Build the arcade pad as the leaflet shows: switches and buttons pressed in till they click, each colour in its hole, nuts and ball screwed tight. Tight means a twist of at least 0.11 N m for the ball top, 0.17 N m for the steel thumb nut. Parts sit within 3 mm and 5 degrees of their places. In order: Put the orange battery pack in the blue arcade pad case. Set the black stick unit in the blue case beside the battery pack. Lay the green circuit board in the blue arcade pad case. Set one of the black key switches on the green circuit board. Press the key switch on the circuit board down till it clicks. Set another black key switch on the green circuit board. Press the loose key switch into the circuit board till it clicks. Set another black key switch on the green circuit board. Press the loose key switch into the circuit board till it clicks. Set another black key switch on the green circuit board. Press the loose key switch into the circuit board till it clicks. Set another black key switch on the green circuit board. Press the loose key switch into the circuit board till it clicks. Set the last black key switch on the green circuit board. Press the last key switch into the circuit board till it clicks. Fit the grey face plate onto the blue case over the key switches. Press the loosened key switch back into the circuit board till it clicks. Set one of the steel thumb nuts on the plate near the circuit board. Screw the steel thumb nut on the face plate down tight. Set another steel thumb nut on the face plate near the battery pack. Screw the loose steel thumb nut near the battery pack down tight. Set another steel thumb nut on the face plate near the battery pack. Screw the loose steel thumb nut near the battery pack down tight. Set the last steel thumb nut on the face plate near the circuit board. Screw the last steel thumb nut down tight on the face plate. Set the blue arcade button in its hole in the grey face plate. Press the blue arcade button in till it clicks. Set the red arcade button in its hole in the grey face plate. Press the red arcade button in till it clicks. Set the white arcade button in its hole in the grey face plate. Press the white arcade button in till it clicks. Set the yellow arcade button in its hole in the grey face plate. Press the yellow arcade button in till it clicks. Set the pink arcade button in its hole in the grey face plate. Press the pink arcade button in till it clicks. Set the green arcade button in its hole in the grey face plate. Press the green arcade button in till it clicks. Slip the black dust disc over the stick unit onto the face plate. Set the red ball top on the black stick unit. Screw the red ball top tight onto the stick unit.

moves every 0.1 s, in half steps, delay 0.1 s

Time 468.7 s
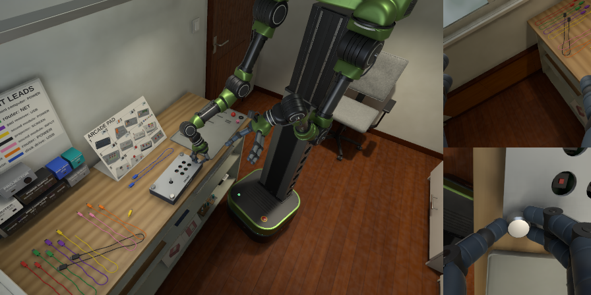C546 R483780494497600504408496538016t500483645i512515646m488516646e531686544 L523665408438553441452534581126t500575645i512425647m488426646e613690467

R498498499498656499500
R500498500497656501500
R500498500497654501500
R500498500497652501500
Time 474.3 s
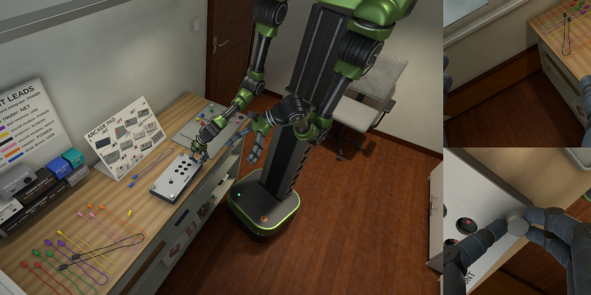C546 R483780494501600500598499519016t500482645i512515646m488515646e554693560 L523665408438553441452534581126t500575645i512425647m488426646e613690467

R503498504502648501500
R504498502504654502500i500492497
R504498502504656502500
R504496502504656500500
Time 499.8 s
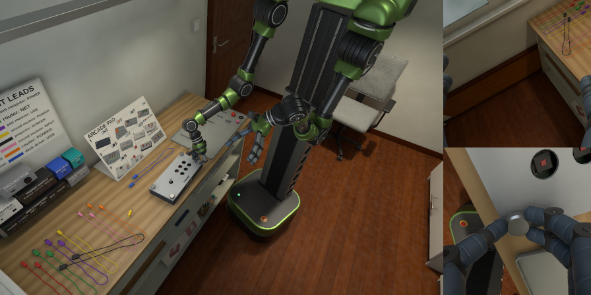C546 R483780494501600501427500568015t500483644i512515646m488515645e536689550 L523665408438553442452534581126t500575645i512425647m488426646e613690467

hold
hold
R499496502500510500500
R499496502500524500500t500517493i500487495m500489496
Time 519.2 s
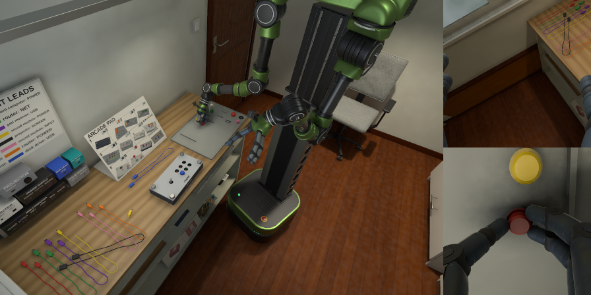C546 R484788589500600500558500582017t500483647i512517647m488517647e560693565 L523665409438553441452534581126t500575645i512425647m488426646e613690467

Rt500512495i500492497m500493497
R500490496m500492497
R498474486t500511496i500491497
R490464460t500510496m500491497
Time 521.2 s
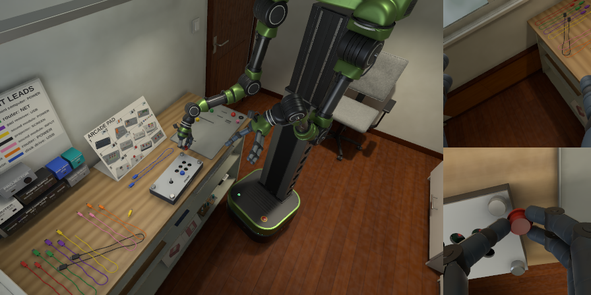C546 R461770509500600501558499582014t500485645i512516647m488517647e547692560 L523665409438553441452534581126t500575645i512425647m488426646e613690467

R461476353
R467496374
R474524401
R485548438
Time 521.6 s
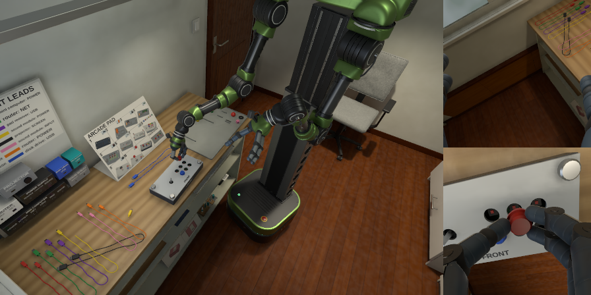C546 R455767486500600500558499582014t500485645i512516647m488517647e534688548 L523665408438553441452534581126t500575645i512425647m488426646e613690467

R494556466t500509497
R500546487
R501528498
hold
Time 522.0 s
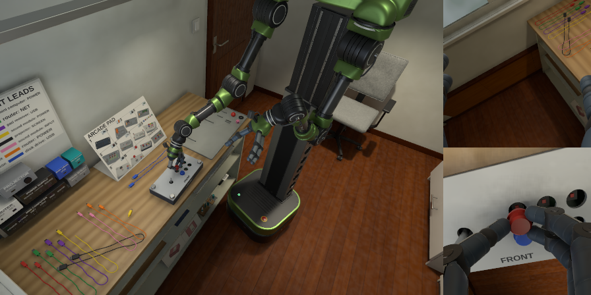C546 R453775478501600500558499582014t500485645i512516647m488516647e526683540 L523665408438553441452534581126t500575645i512425647m488426646e613690467

hold
hold
hold
R499500497504500495500
R499500497508500493500
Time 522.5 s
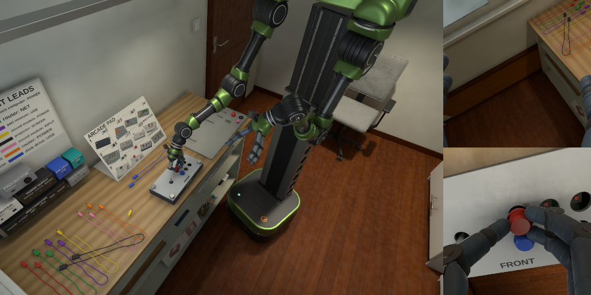C546 R453777478500600500558500582014t500485645i512516647m488516647e525683540 L523665408438553441452534581126t500575645i512425647m488426646e613690467

R500502496508500493500
R501504498
R502508501
R502510501
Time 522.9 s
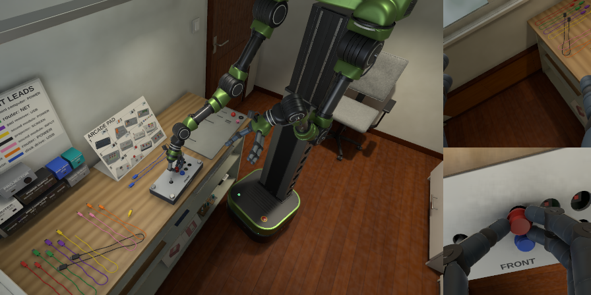C546 R453777477504600504558495582014t500485645i512516647m488516647e522680537 L523665408438553441452534581126t500575645i512425647m488426646e613690467

R502514501
R502514501
R502512501
hold
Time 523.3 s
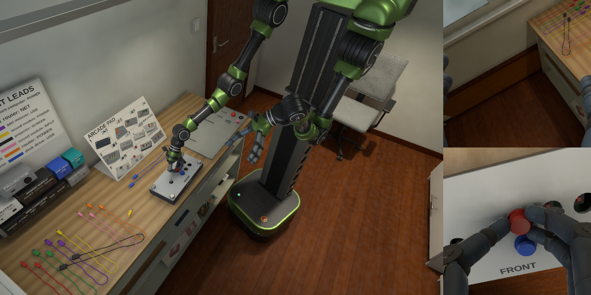C546 R453780477504600504558495582014t500485645i512516647m488516647e520679535 L523665409438553441452534581126t500575645i512425647m488426646e613690467

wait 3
R502500501t500504499i500495498m500495498
Rt500499500i500499500m500499500
R502498501t500498500i500502500m500501500
R502496501t500497500i500503500m500503500
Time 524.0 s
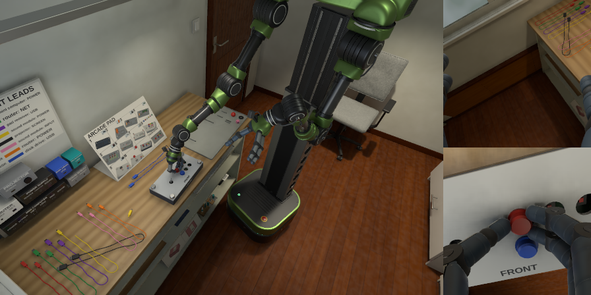C546 R453780477504600504558495582015t500485645i512517647m488518647e519678535 L523665408438553441452534581126t500575645i512425647m488426646e613690467

R502488501t500497500i500503500m500503500
R503478504t500497500
R506470507503500499500
R509468513505500498500t500498501m500499500
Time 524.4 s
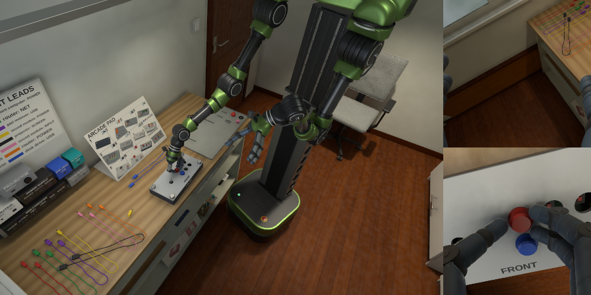C546 R452778477504600504558495582022t500482645i512520647m488520647e520679536 L523665408438553441452534581126t500575645i512425647m488426646e613690467

R518476524510500494500m500499500
R521484530513500491500t500498501i500499500
R518496526512500493500t500499500
R512504517
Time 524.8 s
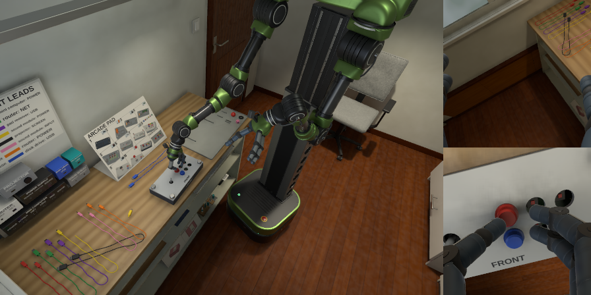C546 R455775481507599509557489581023t500480646i512520647m488520647e523681538 L523665409438553441452534581126t500575645i512425647m488426646e613690467

R506516507
R504524502
R502530501
R505536504t500497501
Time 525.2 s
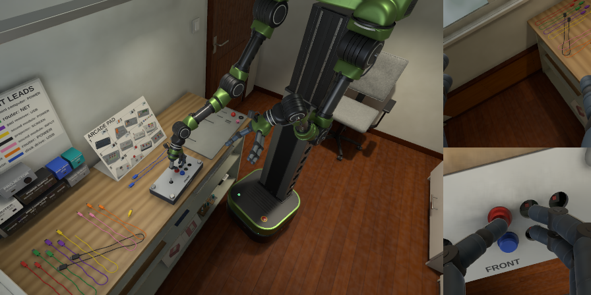C546 R455776481508599511557487581020t500482644i512520647m488520647e523681538 L523665408438553441452534581126t500575645i512425647m488426646e613690467

R506534507t500495502
R509528509t500492504
R510512511t500489505
R511494514t500486506
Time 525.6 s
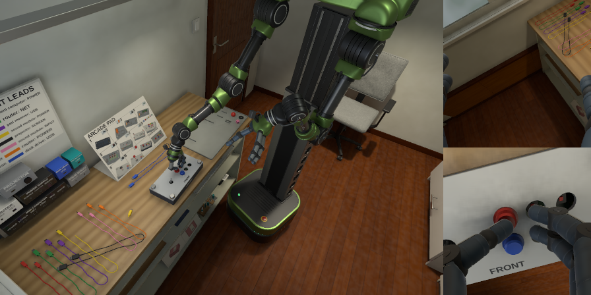C546 R455777480507599510557488581015t500487642i512520647m488520647e521679536 L523665408438553441452534581126t500575645i512425647m488426646e613690467

R512480512t500485506
R509472509t500485505
R505466504t500488503
R504464502t500497501
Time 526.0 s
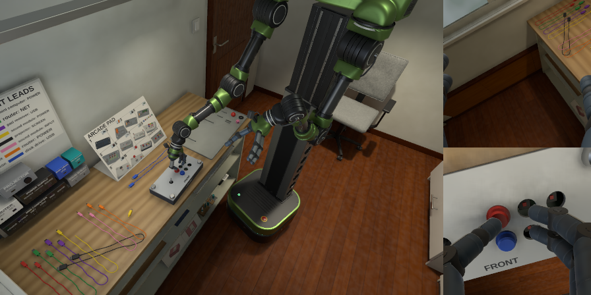C546 R456775482508599511557486581029t500473648i512520647m488520647e524682538 L522665408438553442452534581126t500575645i512425647m488426646e613690467

R504472502t500505498
Rt500508498
Rt500506498
hold
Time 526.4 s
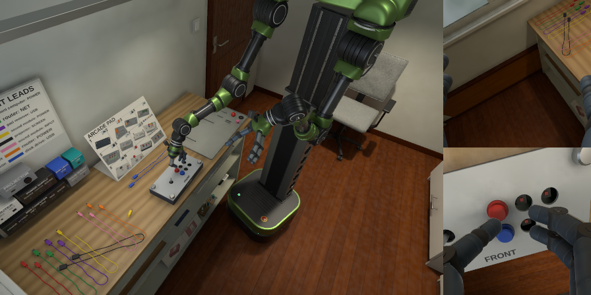C546 R456771482508599511557486581026t500477646i512520647m488520647e526683540 L523665409438553441452534581126t500575645i512425647m488426646e613690467

hold
hold
R509500524500498500500t500499500i500502500m500502500
R516500550499496502500
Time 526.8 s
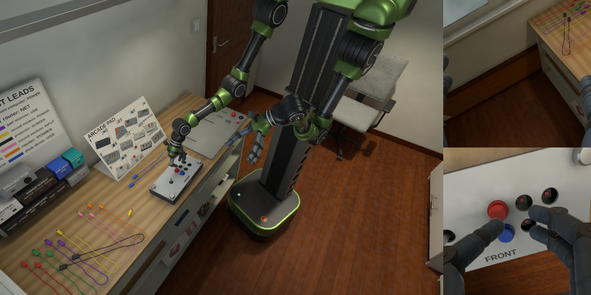C546 R456771482508599511557486581024t500478646i512520647m488520647e526683540 L523665408438553441452534581126t500575645i512425647m488426646e613690467

R527504588497492501500
R534504616497490501500
R541506639497486501500
R544506649497486501500
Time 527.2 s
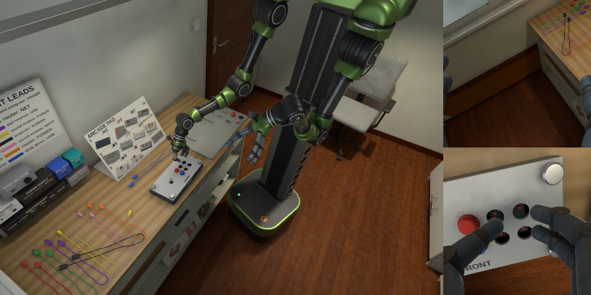C546 R459771495507599511554487583027t500477646i512521647m488522647e533687548 L523665408438553442452534581126t500575645i512425647m488426646e613690467

R545508656496484503500
R547506657496486503500
R547506657497484501500
R547506657497484501500
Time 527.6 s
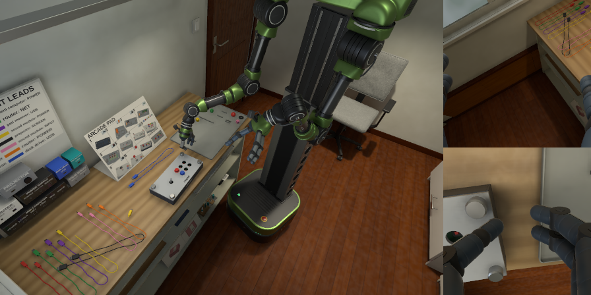C546 R466773520505599509547490588027t500477646i512522647m488522647e547692560 L523665409438553442452534581126t500575645i512425647m488426646e613690467

R547508657497484501500
R547508657497486501500
R547508657497486501500
R546508659497486501500
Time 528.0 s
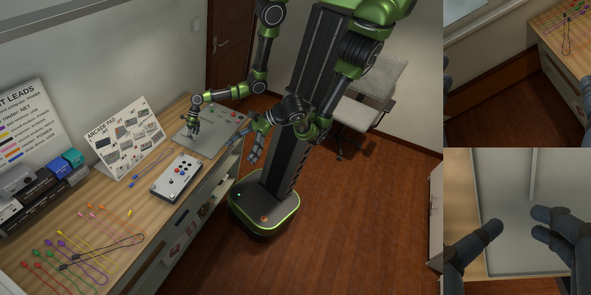C546 R473774544504600507540492591027t500477646i512522647m488522647e559693566 L523665409438553442452534581126t500575645i512425647m488426646e613690467

R546506659497484501500
R546508659499484502500
R546506659499484502500
R546508659499484502500
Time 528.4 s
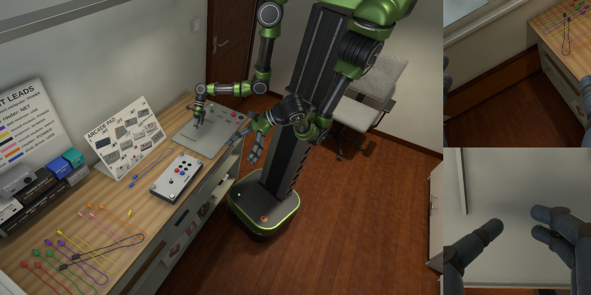C546 R479775569502600505532495595027t500477646i512522647m488522647e564693565 L523665409438553442452534581126t500575645i512425647m488426646e613690467

R546508659498484499500
R548508660498484499500
R545506661498486499500
R547508662498486499500
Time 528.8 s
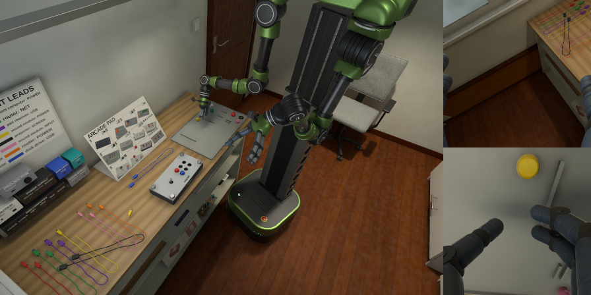C546 R486776594500600503524497597027t500477646i512522647m488522647e560693565 L523665409438553442452534581126t500575645i512425647m488426646e613690467

R547506662498486499500
R545506661498484499500
R546506655499484497500
R542506644499486497500
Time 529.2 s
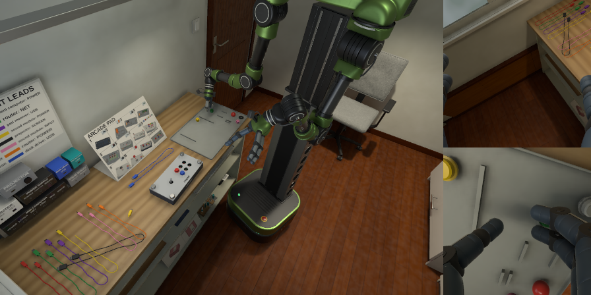C546 R493778619499600501516499599027t500477646i512522647m488522647e551692574 L523665409438553442452534581126t500575645i512425647m488426646e613690467

R536504621499488497500
R527502592499492497500
R519500558
R510498529
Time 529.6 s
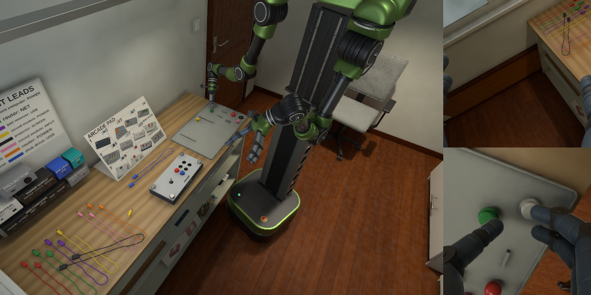C546 R498779638500600500510500600027t500477646i512522647m488522647e544689588 L523665409438553441452534581126t500575645i512425647m488426646e613690467

hold
hold
hold
hold
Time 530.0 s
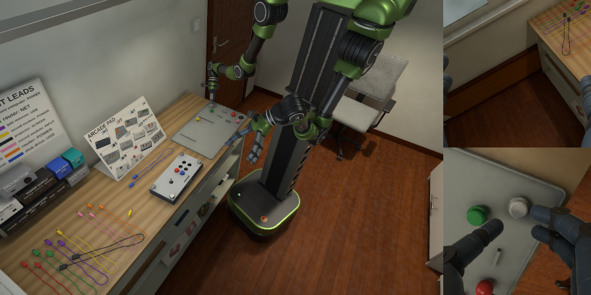C546 R499779640500600500509500600027t500477646i512522647m488522647e543688591 L522665409438553441452534581126t500575645i512425647m488426646e613690467

R502518501
R502538501
R503552499
R502550501
R503536499
